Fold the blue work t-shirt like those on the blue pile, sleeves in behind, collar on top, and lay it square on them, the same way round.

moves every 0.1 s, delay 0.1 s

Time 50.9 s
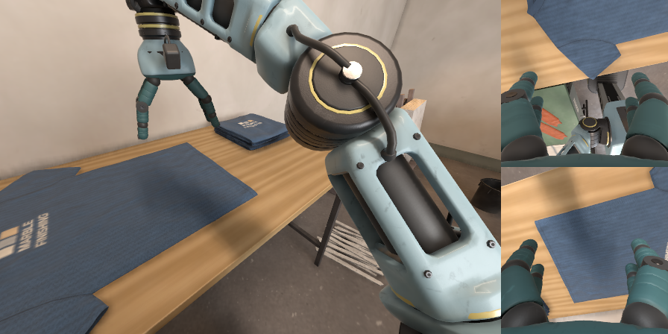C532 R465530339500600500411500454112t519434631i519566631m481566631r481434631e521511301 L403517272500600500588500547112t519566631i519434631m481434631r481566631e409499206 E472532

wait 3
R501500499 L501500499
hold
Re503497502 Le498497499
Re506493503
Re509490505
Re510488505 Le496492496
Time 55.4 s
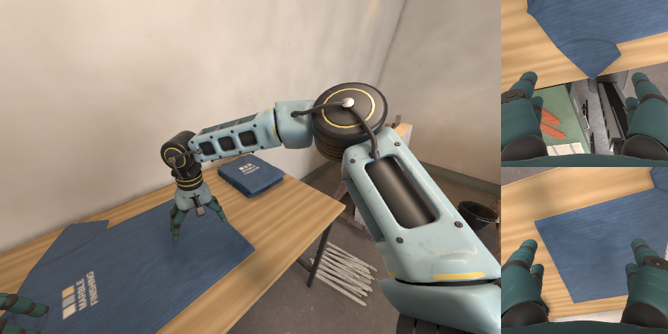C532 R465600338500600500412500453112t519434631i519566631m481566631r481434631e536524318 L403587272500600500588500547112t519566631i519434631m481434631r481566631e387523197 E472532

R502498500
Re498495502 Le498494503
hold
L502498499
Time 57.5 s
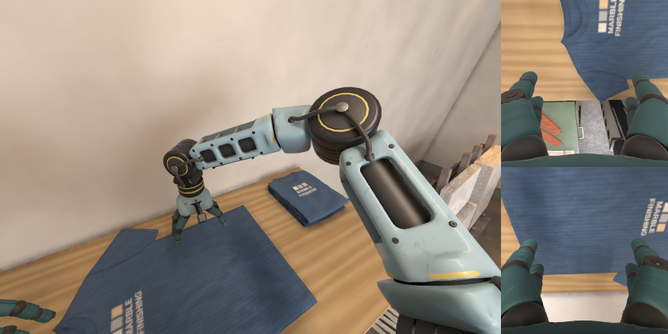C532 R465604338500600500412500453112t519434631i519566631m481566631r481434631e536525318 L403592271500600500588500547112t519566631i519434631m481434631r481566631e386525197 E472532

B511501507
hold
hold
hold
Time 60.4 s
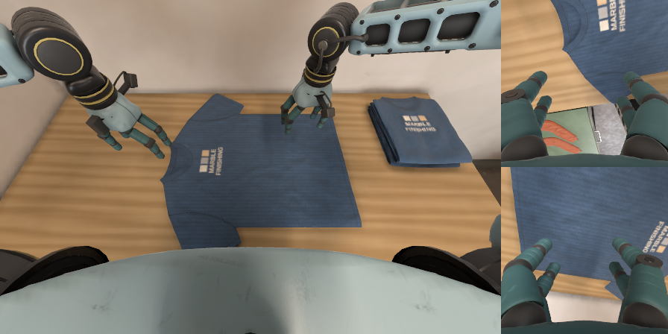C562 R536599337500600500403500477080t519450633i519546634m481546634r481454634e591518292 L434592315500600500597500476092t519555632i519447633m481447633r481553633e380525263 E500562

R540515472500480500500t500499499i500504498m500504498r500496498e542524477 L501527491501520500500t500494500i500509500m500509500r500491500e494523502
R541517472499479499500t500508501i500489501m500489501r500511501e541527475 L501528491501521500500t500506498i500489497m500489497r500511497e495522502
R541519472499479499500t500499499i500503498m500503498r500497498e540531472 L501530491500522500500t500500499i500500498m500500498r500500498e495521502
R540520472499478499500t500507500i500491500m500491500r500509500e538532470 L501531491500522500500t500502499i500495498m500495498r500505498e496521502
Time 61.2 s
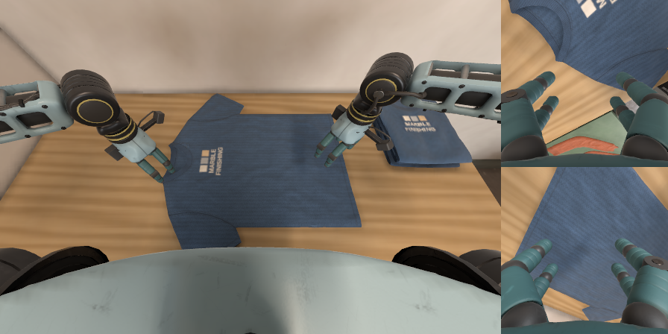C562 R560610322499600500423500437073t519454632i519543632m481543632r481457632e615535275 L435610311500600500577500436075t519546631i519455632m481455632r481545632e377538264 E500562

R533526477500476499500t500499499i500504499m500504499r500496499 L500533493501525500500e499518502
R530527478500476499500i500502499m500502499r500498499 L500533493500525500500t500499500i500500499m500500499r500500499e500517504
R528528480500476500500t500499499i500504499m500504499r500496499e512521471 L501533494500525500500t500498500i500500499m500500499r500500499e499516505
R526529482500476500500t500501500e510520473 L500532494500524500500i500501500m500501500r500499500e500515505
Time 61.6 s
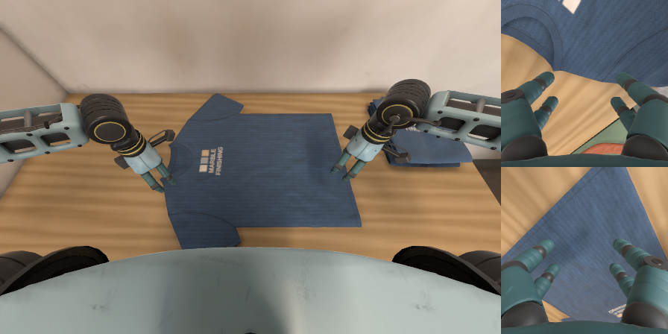C562 R570618315500600500441500419073t519455631i519544631m481544631r481456631e622542264 L435620309500600500558500419074t519546631i519456631m481456631r481544631e376543265 E500562

R524529484500476500500 L500532495500524500500
R521530485500476499500 L500531495500523500500
R518530486500477499500 L500530495501523499500
R515530488500478499500e501506492 L500529495501522499500e502512505
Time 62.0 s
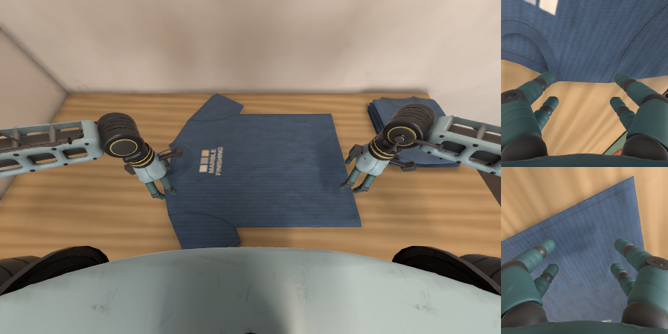C562 R577627310500600500463500407072t519456631i519544631m481544631r481456631e625548256 L435630308499600499536500407072t519544631i519456631m481456631r481544631e377547267 E500562

R513529490500479500500e501507493 L500527496501521499500
R511528492500480500500e500506496 L500526497500520500500
R509527493500481500500e499507498 L500524497500519500500
R507526494500482500500 L500523498500518500500
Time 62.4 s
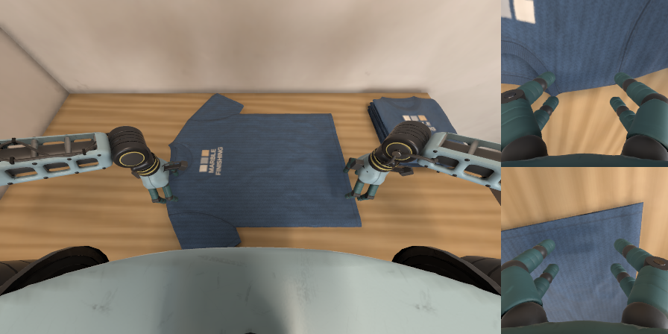C562 R581636308500600500485499401072t519456631i519544631m481544631r481456631e625550254 L435638307500600500515500401072t519544631i519456631m481456631r481544631e377550268 E500562

R506525495501486500500 L500522498500514500500
R504524496 L500520498
R503522497 L500518498e503511504
R502521497 L500516498
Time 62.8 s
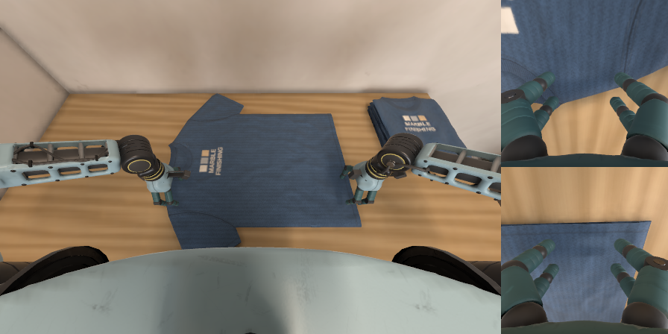C562 R582644306500600500499500400072t519456631i519544631m481544631r481456631e625552254 L435645307500600500500500400072t519544631i519456631m481456631r481544631e379552271 E500562

R501518498 L500514499
R501516498 L500512499
R500510499 L500508499
hold
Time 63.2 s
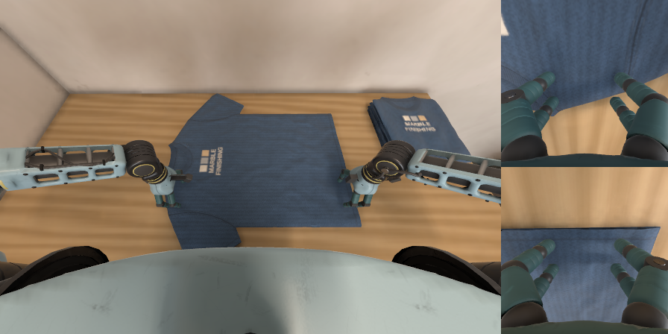C562 R583650306500600500499500400072t519456631i519544631m481544631r481456631e624553257 L435650307500600500500500400072t519544631i519456631m481456631r481544631e380555272 E500562

hold
hold
hold
hold
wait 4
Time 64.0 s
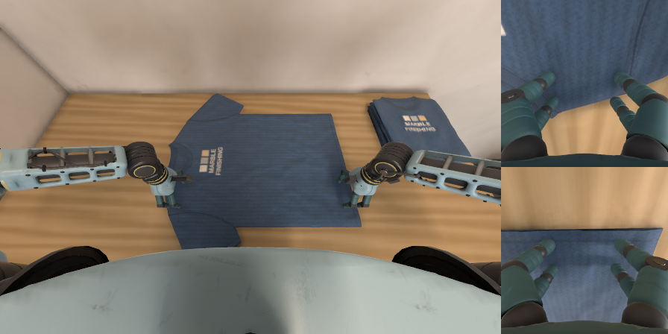C562 R583651306500600500499500400072t519456631i519544631m481544631r481456631e624553257 L435651307500600500500500400072t519544631i519456631m481456631r481544631e380556272 E500562

R500501498 L500501498
hold
R500502498
R500503499 L499501499
hold
R500503499 L499502499
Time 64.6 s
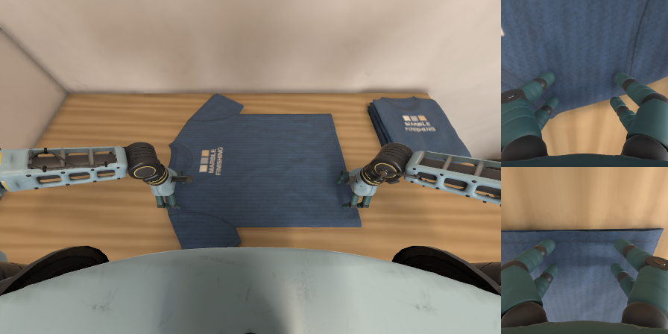C562 R583651306500600500499500400072t519456631i519544631m481544631r481456631e624554257 L435651306500600500500500400072t519544631i519456631m481456631r481544631e380556272 E500562

R500503499 L500502499
R499503499 L500502499
R499503499 L500502499
R499503499 L500503499
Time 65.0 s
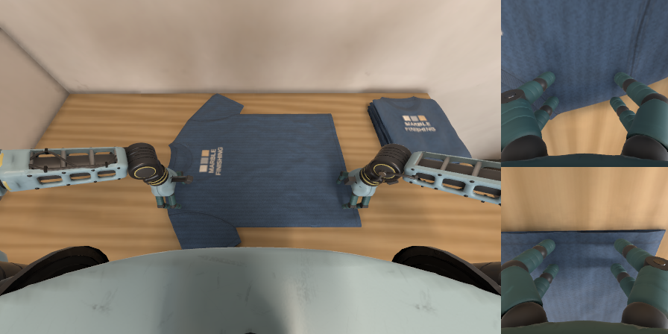C562 R583652306500600500499500400072t519456631i519544631m481544631r481456631e624554258 L435652306500600500500500400072t519544631i519456631m481456631r481544631e380556272 E500562

R500503499 L500503499
L500503499
R500502499 L500503499
R500502499
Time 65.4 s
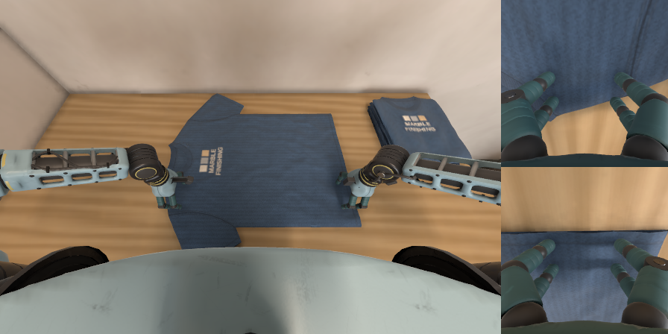C562 R583654306500600500499500400072t519456631i519544631m481544631r481456631e624554259 L435653306500600500500500400072t519544631i519456631m481456631r481544631e380556273 E500562

hold
hold
hold
hold
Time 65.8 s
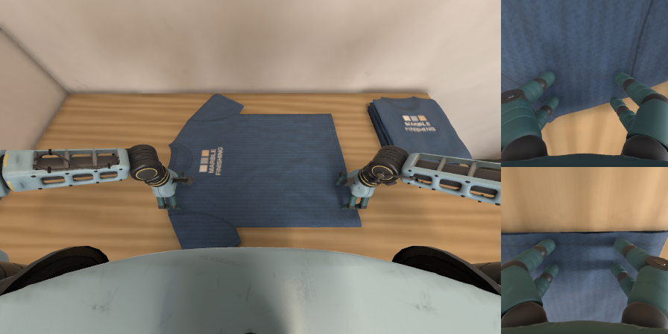C562 R583654306500600500499500400072t519456631i519544631m481544631r481456631e624554259 L435653306500600500500500400072t519544631i519456631m481456631r481544631e380557273 E500562

hold
R500501499 L500501500
R500502500 L500502500
R500503499 L500503499
R500503499 L499503499
R500503499 L499503499
hold
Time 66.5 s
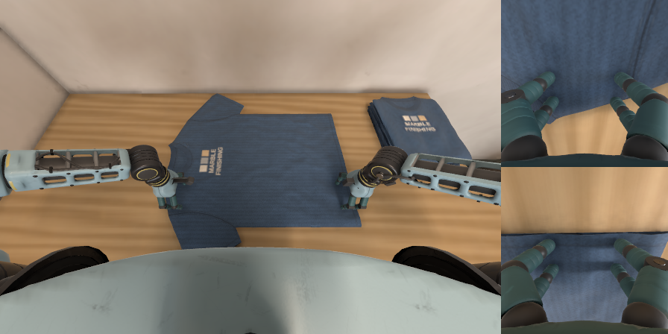C562 R583655306500600500499500400072t519456631i519544631m481544631r481456631e624554259 L435654306500600500500500400072t519544631i519456631m481456631r481544631e380557273 E500562

R500502499 L500502499
hold
R500502499
Rt500499500 L500501499
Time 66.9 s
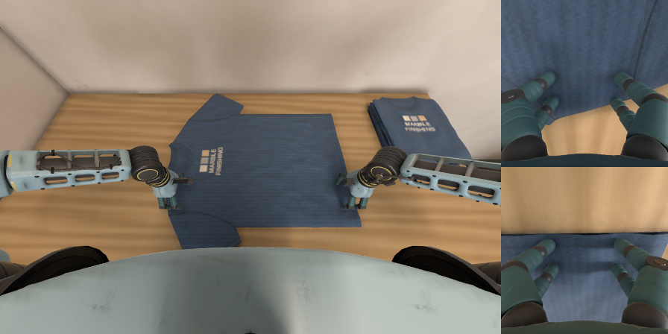C562 R583655306500600500499500400072t519456631i519544631m481544631r481456631e624554260 L435655307500600500500500400072t519544631i519456631m481456631r481544631e381557274 E500562

L500502499
hold
Ri500499501m500499501
hold
Rr500501501
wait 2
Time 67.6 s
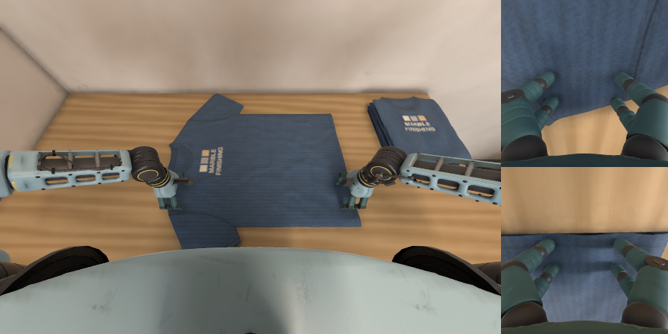C562 R583655306500600500499500400072t519456631i519544631m481544631r481456631e624554260 L435655307500600500500500400072t519544631i519456631m481456631r481544631e381557274 E500562

Rr500501500
hold
Rm500499500
Ri500499500
Rt500500501 L500502499
Lt500500501
hold
Rt500505500i500493500m500493500r500508500 Lt500495500i500507500m500507500r500493500
Rt500516498i500475497m500475497r500525497 Lt500487499i500519499m500519499r500481499
Rt500528495i500459490m500459490r500541490 Lt500478497i500532495m500532495r500469495
R500502499t500529493i500459487m500459487r500541487 L500501499t500478496i500532493m500532493r500469493
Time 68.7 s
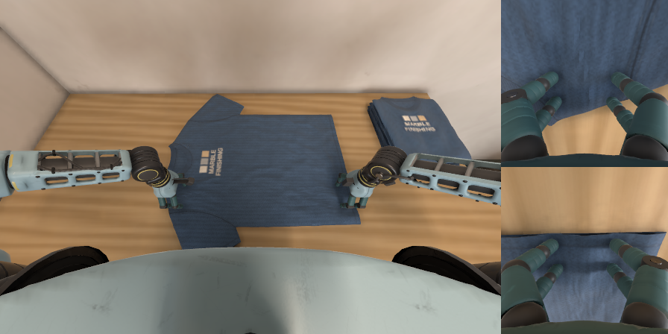C562 R583655306500600500499500400052t519465631i519533631m481533631r481467631e624555260 L435655307500600500500500400057t519537631i519464631m481464631r481535631e381557274 E500562

R500501499t500517495i500475490m500475490r500525490 Lt500487498i500521495m500521495r500480495
Rt500497501i500504501m500503501r500497501 Lt500502501i500498501m500498501r500502501
Rt500480505i500528509m500524507r500476507 Lt500515503i500479505m500479505r500521505
Rt500477505i500534509m500530507r500470507 L500500499t500518503i500473505m500474505r500526505
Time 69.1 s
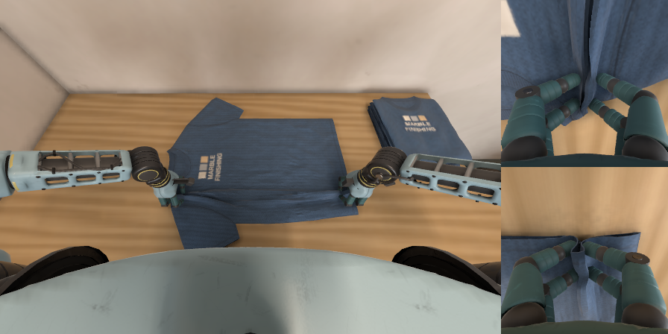C562 R583656306500600500499500400009t519482627i519507623m481510625r481490625e623555260 L435655306500600500500500400022t519523629i519485627m481485627r481515627e381557273 E500562

Rt500480503m500526505r500474505 Lt500516502
Rt500485501i500517502m500517502r500483502 Lt500512500i500484500m500484500
Rt500490500i500511500m500511500r500489500 Li500489500m500489500
Ri500509500m500508500r500492500 Li500492500m500491500
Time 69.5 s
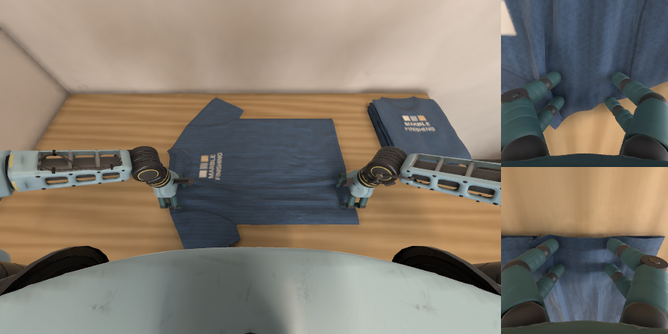C562 R583655306500600500499500400061t519459631i519536631m481537631r481463631e624554260 L435655307500600500500500400064t519541631i519462631m481462631r481537631e381557274 E500562

Rt500503500i500494500m500495500r500506500 Lt500496500i500507500m500507500r500493499
Rt500518499i500475496m500475496r500526496 Lt500481498i500529495m500529495r500474494
Rt500531494i500457486m500457486r500544486 Lt500469494i500546485m500547485r500457485
Rt500535490i500453478m500452478r500548478 Lt500466489i500548478m500549478r500455478
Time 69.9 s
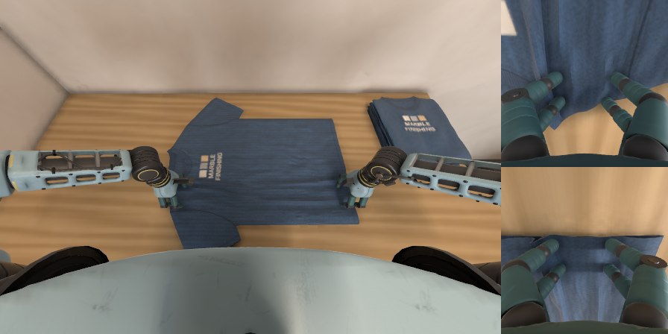C562 R583655306500600500499500400046t519466631i519527630m481528630r481472631e624554260 L435655307500600500500500400045t519533630i519472630m481472630r481525630e381557274 E500562

Rt500526491i500468484m500467484r500533484 Lt500476492i500531486m500531486r500471486
R500501499t500511498i500489498m500485495r500515495 Lt500490498i500509499m500515495r500485495
Rt500503501i500500505m500493500r500507500 L500501498t500498502i500499504m500507500r500493500
Rt500500502i500504506m500497502r500503502 Lt500500502i500496505m500503501r500497501
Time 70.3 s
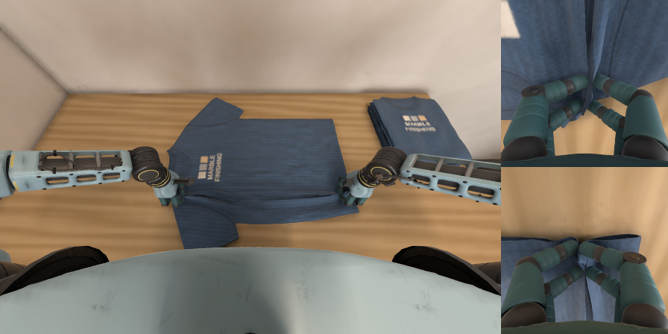C562 R583655306500600500499500400000t519486627i519501622m481508625r481491626e624555260 L435656307500600500500500400002t519514627i519496623m481491626r481509626e381558274 E500562

R500502499i500505505m500499502r500501502 L500502499t500501502i500495504m500502501r500498501
Rt500499502i500505504m500500502r500500502 Lt500502502i500495504m500500502r500500502
Ri500505503m500501502r500499502 Li500495503m500499502r500501502
Ri500504502m500502501r500498501 Lm500498502
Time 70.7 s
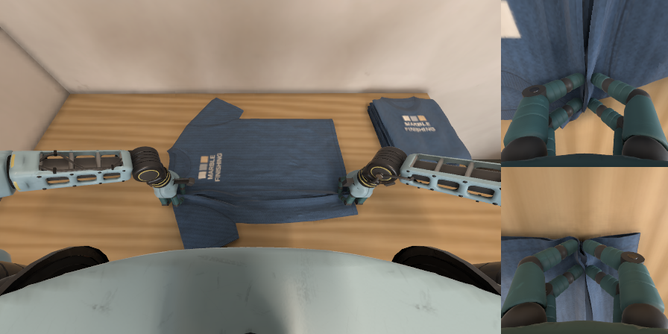C562 R583655306499600501499501400005t519485629i519506628m481509628r481491628e624555260 L435656307500600500500500400007t519515629i519492628m481490628r481511629e381558274 E500562

Rt500497501i500505502m500504502r500496502 Lt500503501i500495502m500497501r500502501
R500502500t500492501i500512502m500511502r500489502 Lt500508502i500489503m500489502r500509502
Rt500486501i500520502m500519502r500481502 Lt500514502i500481503m500481503r500517502
Rt500485502i500521502m500520502r500480502 Lt500515502i500480502m500480502r500519501
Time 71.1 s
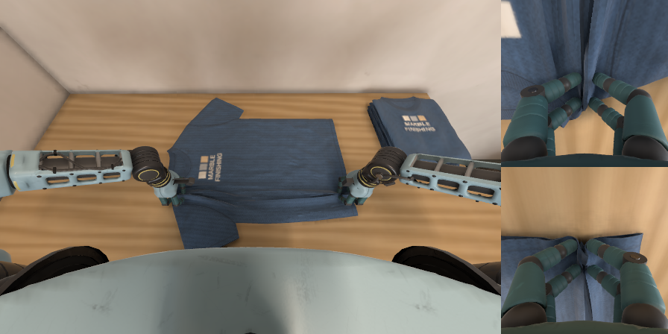C562 R583655306500600501499501400014t519482630i519512630m481513629r481486630e624555260 L435655307500600500500500400015t519518630i519487629m481486629r481514630e381558274 E500562

Rt500486501i500520501m500519501r500482501 L499502499t500514501i500480501m500481501r500518500
Rt500490500i500516500m500515500r500486500 Lt500510500i500483500m500484500r500514499
Rt500492500i500513500m500512500r500489500 Lt500508500i500487500m500487500r500510500
R500502499i500509500 Li500490500r500501500
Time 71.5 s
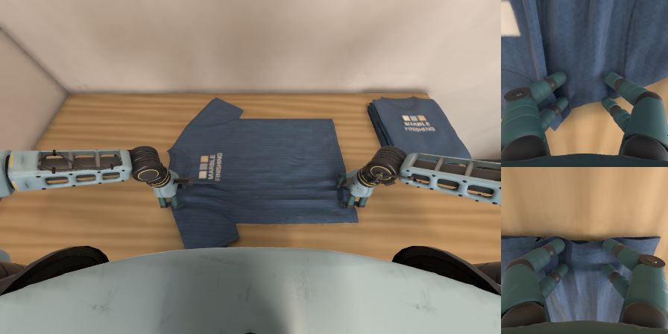C562 R583655306500600501499501400049t519467631i519532630m481532630r481467631e624555260 L435655307500600500500500400048t519533631i519468630m481468630r481533630e381557274 E500562

Rt500505500i500493500m500493500r500508500 Lt500495500i500508500m500508500r500491500
Rt500519496i500470493m500470493r500530493 L500501499t500480496i500530493m500530493r500470493
Rt500531490i500454481m500454481r500546481 Lt500468490i500547481m500547481r500456482
Rt500532487i500454476m500454476r500546475 L500502499t500468487i500546476m500546476r500457477
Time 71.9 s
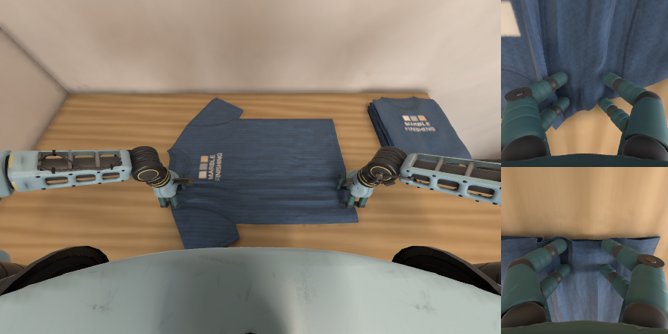C562 R583655306500600500499500400029t519476629i519521629m481521629r481479629e624555260 L435655307500600500500500400029t519524629i519479629m481479629r481520629e381557274 E500562

Rt500521492i500472486m500472486r500528485 Lt500479492i500528486m500528486r500474486
R500500499t500510498i500488496m500484494r500516493 Lt500490498i500512496m500517493r500484493
R500501499t500505501i500496501m500492499r500508499 L500501499t500495501i500505501m500509499r500492499
R500502499t500502501i500500502m500497500r500504500 Lt500498501i500501502m500504500r500496500
